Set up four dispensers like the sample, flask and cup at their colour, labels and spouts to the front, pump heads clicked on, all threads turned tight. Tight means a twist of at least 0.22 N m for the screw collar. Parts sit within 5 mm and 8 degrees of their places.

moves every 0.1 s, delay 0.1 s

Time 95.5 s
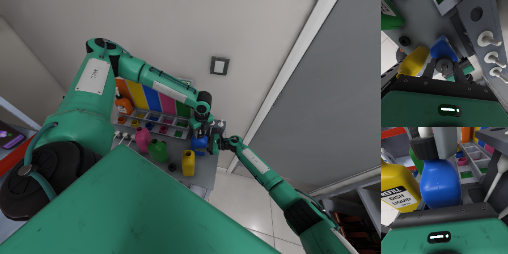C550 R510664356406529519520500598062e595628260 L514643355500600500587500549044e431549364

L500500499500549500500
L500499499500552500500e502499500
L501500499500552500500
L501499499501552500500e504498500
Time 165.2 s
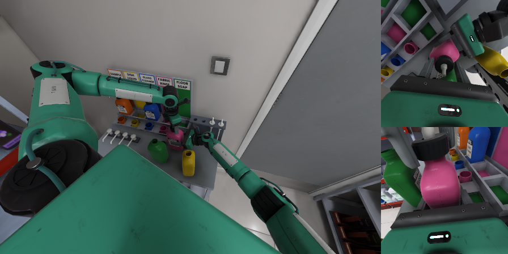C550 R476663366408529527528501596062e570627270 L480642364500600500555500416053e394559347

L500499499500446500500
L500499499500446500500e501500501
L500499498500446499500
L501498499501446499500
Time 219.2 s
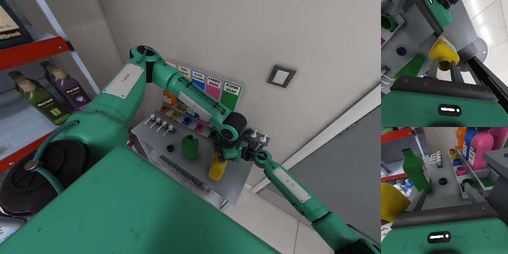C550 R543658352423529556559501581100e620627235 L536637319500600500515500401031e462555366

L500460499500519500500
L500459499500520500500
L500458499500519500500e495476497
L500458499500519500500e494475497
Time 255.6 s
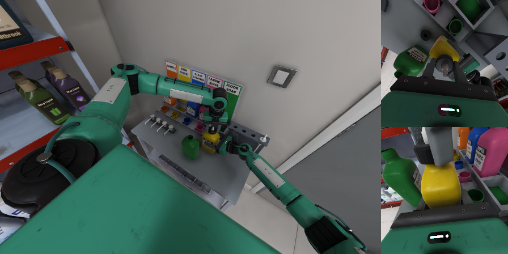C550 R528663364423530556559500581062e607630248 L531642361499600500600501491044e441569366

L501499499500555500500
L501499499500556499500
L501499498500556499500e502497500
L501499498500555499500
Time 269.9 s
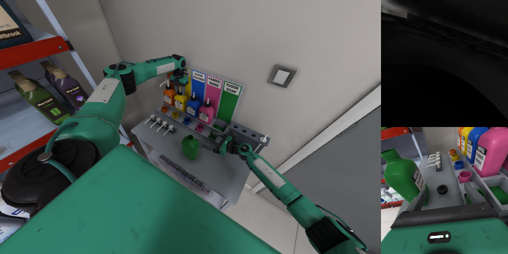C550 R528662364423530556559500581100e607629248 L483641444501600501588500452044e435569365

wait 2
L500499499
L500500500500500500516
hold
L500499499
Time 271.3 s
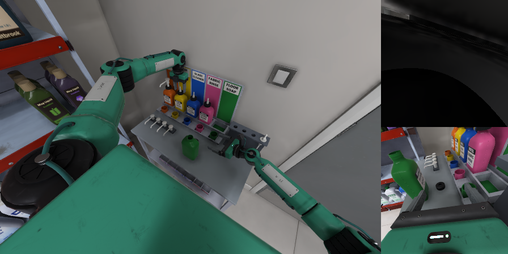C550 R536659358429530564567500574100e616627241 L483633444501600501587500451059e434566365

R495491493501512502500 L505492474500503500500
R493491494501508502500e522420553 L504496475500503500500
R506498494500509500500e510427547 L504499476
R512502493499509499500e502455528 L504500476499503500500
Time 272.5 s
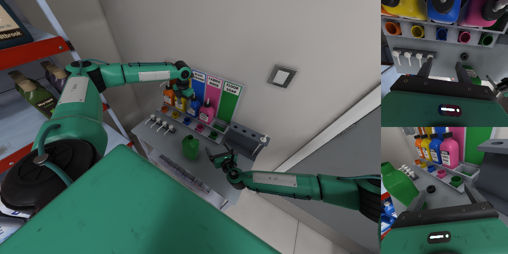C550 R536658348477529593597500524100e623592266 L492632398501600501577500437059e410563357

R490499485500519500500 L512501441500507500500
R489499486500519500500 L511501441499507500500
R489500485500519500500 L511501441499506500500
R490499486501519500500 L511501443499506500500
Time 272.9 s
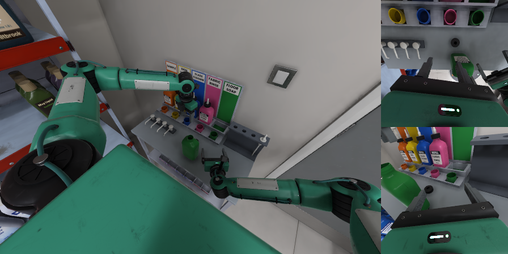C550 R532658343503530595600500497100e614602269 L497633374500600501571501430059e407562356

R491499486501518500500e470524504 L511501445499506500500
R492499487501515500500 L509500454500505500500
R494499490500511500500 L507500464500504500500
R497499494500507500500 L504500478
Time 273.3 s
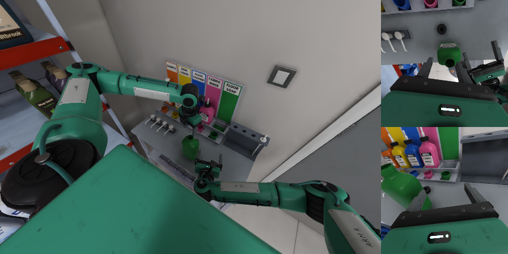C550 R528658338524529593597500475100e602613270 L501633355500600501566501425059e410564357

hold
L501499498
hold
hold
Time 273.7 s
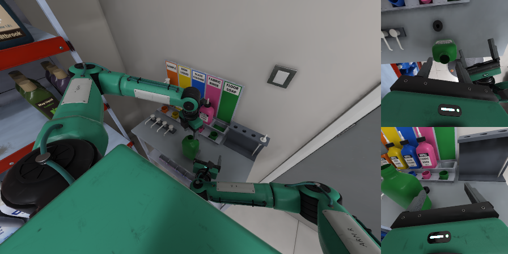C550 R528658337529530591595500469100e599615270 L502634350500600501565500424059e411565358

hold
hold
L500499499
L500500500
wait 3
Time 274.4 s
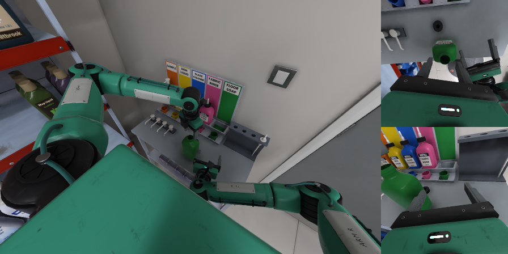C550 R528658337529530591595500470100e599615270 L502634350500600500565500424059e411565358

L500509499
L499519499499500501500e502506501
L499522499e503507501
L500518499500500500500e504505501
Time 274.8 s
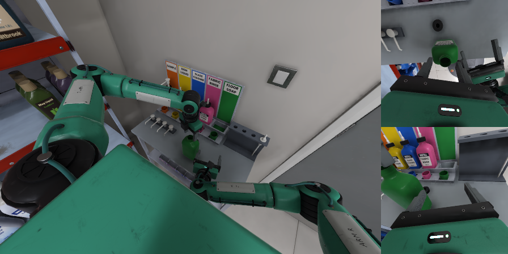C550 R528658337529530591595500470100e599615270 L502639350499600499565500424059e412566358

R500499498 L501514498
L501509499
L500504499
hold
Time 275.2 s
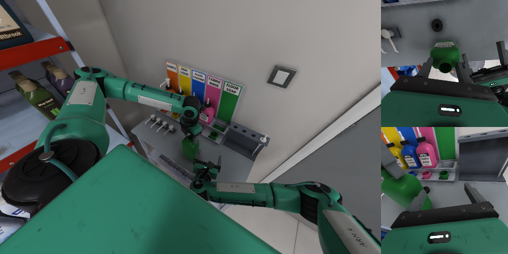C550 R527658337529530591595500470100e599615270 L502645351499600500565500424059e413568358

hold
L500499498500500500466
hold
hold
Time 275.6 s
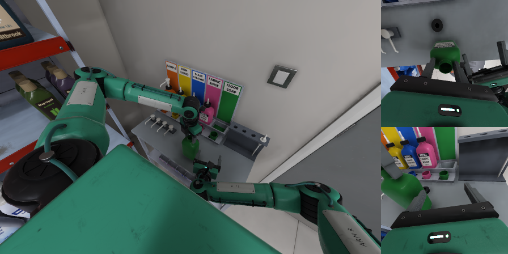C550 R528658337529530591595500470100e599615270 L502645351500600500565500424047e412568358

L500502498
hold
L500501499
L500497499
L500482499
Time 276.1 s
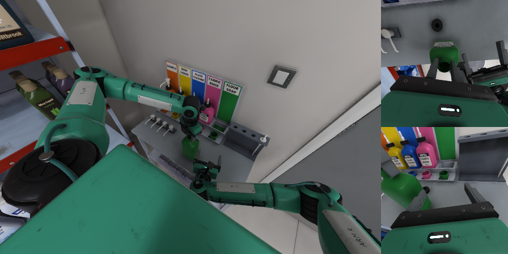C550 R528658337529530591595500470100e599615270 L502644351500600500565500424031e413568358

L500464499
L500450499
L501443499
L501441499e498476501
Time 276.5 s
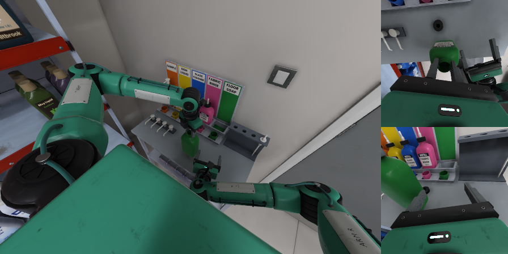C550 R528658337529530591595500470100e599615270 L502632350500600500565500424031e411564357

L501444499
L502454499500498500500
L503466498500494500500
L504476499500489500500
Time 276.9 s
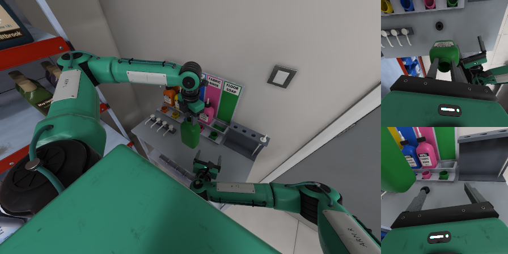C550 R528658337529530591595500470100e599615270 L502612351500600500565500424031e410555357

L505480499500484500500
L507483499500481500500
L508484499501480500500
L509485499501480500500e510492504
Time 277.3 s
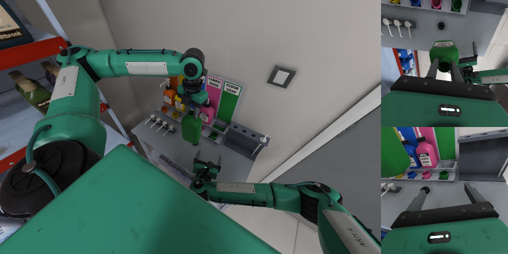C550 R528658337529530591595500470100e599615270 L504601351500600499580500440031e412552358

L510485499500480500500e512491504
L511486499500480500500e513492504
L512489499500480500500e513494504
L513490499500480500500e514494504
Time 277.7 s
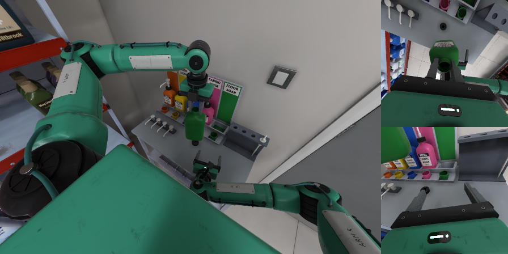C550 R528659337529530591595500470100e599615270 L508596351500600500594500465031e417549360

L514490499500479500500e515492504
L515492499500480500500
L517492499500480500500
L519494500500480500500
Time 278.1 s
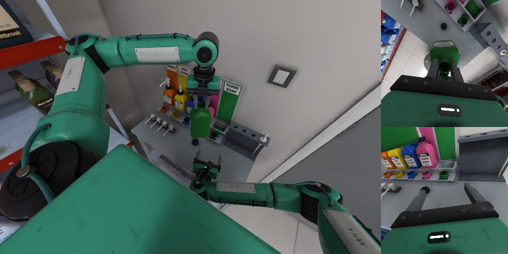C550 R527658337529530591595500470100e599615270 L513591351500600499600500494031e423545362

L520495500501480499500
L519496499501480499500
L516497499500480500500
L514499499500480500500
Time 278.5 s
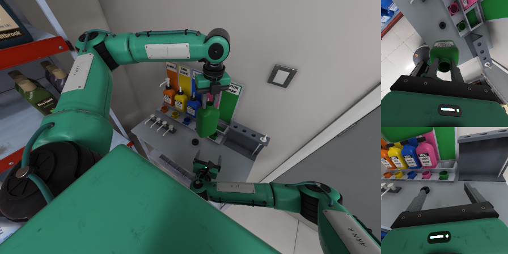C550 R527658337529530591595500470100e599615270 L521590352500600500597500523031e430543363

L513501499500480500500
L512503499500480500500
L511505499500480500500
L510507499500480500500e509500502
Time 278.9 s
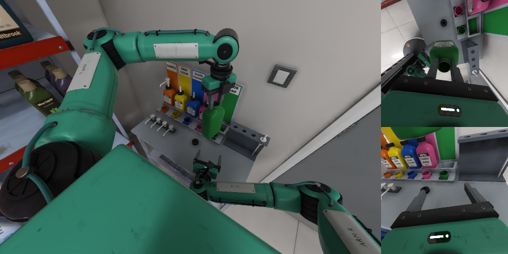C550 R527658337529530591595500470100e599615270 L527590352500600499586500550031e436543364

L509509499500480500500e510498501
L508511499501480500500
L507513498501481500500
L506512498500484499500
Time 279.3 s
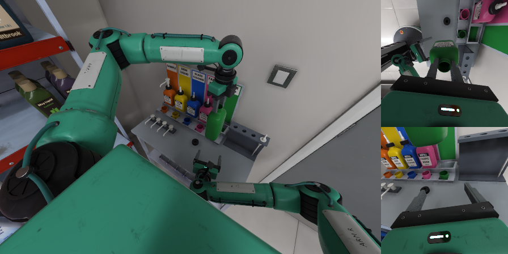C550 R527658337529530591595500470100e599615270 L530595352500600499568501573031e439543365

L504514499500487499500
L503523499500493500500
L503534498
L502546498500500500500
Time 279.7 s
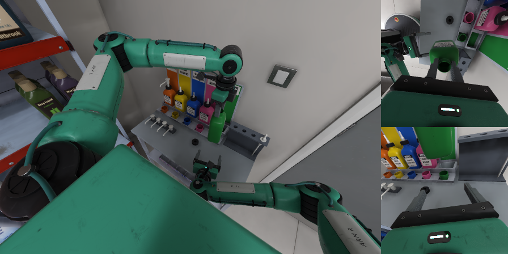C550 R527658337529530591595500470100e599615270 L532600353501600500554500584031e441546366

L501553499e503523502
L500555498
L500552498
L500543498
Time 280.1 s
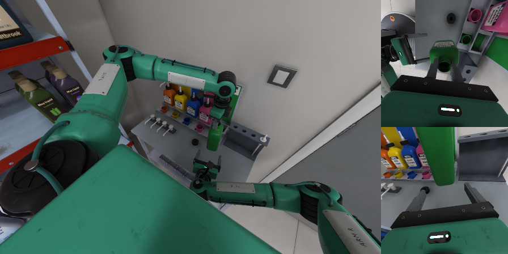C550 R527658337529530591595500470100e599615270 L533623352500600499553500585031e442555366

L500530499
L500515498
L500504498
hold
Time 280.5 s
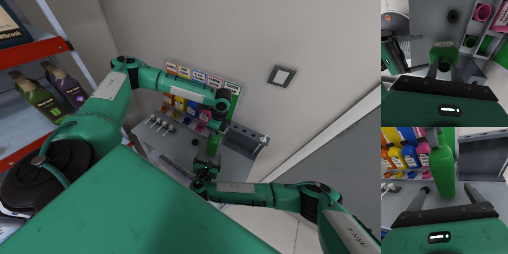C550 R527658337529530591595500470100e599615270 L533637352500600500553500585031e443563366

hold
hold
L500510499
L500519499501499501500e506508500
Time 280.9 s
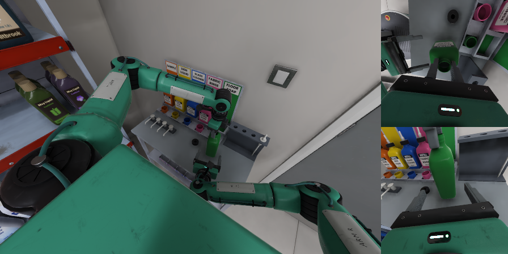C550 R527658337529530591595500470100e599615270 L533637352500600500553500585031e443563366

L500520498e506508500
L501511499e503505500
L500505498e501503500
hold
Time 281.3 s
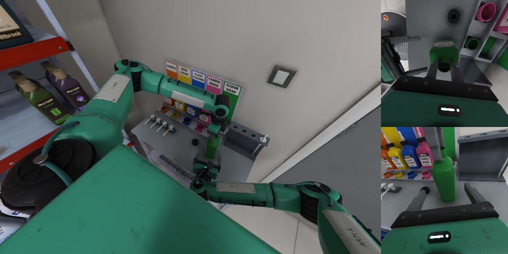C550 R527658337529530591595500470100e599615270 L533644353500600500553500585031e445566367

L500504498500500500500
hold
hold
hold
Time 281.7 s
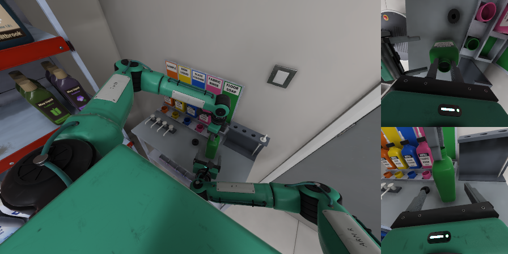C550 R527658337529530591595500470100e599615270 L533644353500600500553500585031e445566367

L500504498500500500521
hold
hold
hold
R503501507 L500497498
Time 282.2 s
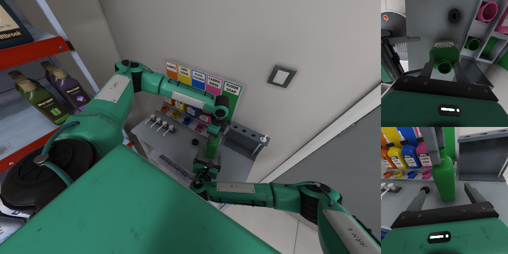C550 R527658337529530591595500470100e599615270 L533645352499600500552501585052e445566366

R509506521 L500496498
R514511534 L501489499
R515513540 L501478499
R513511536e496493507 L505472499500501500500
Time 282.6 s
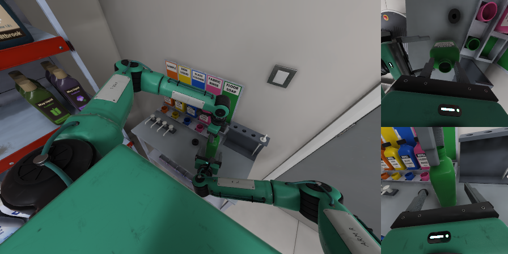C550 R531661345529529591595500469100e599614271 L533644352500600500553500585052e445565366

R509508526 L514474498500503500500
R506504515500500501460 L527481496500505500484
R503502506500500501460 L541488494501507500500
R501500500500499500461 L549492494500507500500e548496499
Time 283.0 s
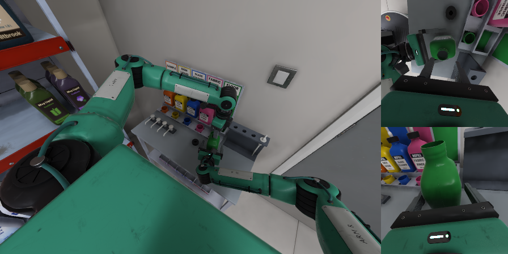C550 R534665357529529591595500469100e597612273 L537635352500600500555500584052e449562367

L552493494500507500500
L552492494501507500500
R500499499 L551492494501507500500
R500499499500500500495 L551493494500507500500
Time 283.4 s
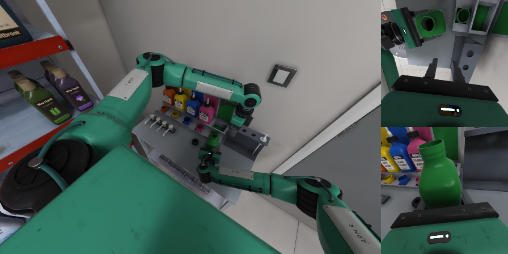C550 R534664357529530591595500470062e597612273 L559630350500600500564500577036e469560365

L552493494500507499500e550500485
L551492494500507499500e548498483
Re499499500 L548492494501507500500
L541494495501506500500
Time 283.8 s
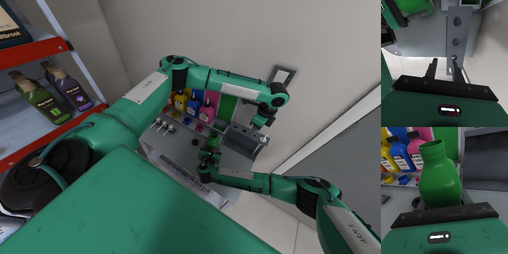C550 R534664358529530591595500470062e597612273 L581628348500600499572501570036e490559360

L532494496501504499500
L519498497500503499500
L508498499
hold
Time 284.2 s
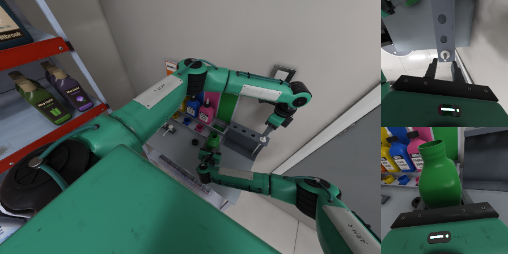C550 R534665358529530591595500470062e597612273 L594626347499600500576501565036e503560353

hold
L499499499
hold
hold
hold
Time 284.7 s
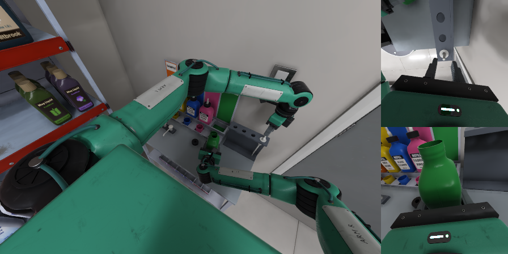C550 R534665357529530591595500470062e597612273 L595626347500600500577500564036e503560353

hold
L499499499
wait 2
L499499499
hold
R499499500 L499501499
L498511499
L497521499
R500500499 L497526499
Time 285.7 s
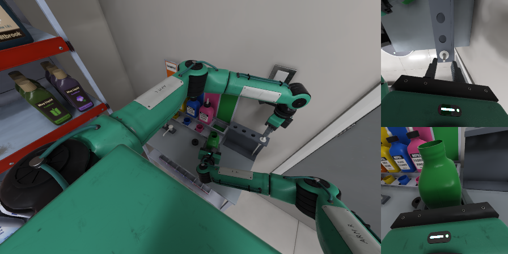C550 R534665358529530591595500470062e597612273 L594630347500600500576500564036e503561353

L499523499
L500517499
L500511499
L499506499
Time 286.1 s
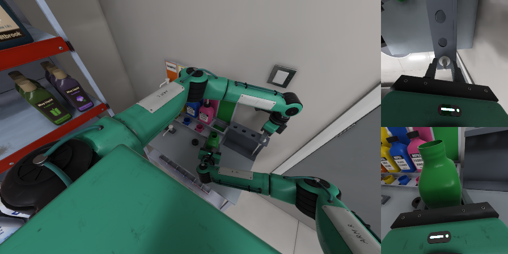C550 R534665358528530591595501470062e597612273 L594638347500600500576500564036e503566353

hold
hold
L500498499501500500473
hold
